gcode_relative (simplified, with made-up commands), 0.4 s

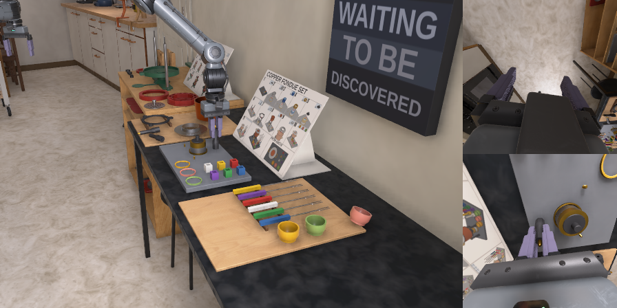R 131 -741 80, 0 0 -100, -77 64 0, 15. L 181 349 261, 0 0 -100, 50 -87 0, 94. Base. Camera -1086 -1457 633, 80 43 -41, 47 -88 1

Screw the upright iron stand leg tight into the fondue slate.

T1 G91 G1 X0.0 Y0.0 Z0.0 A0.0 B0.0 C0.0 S30.3
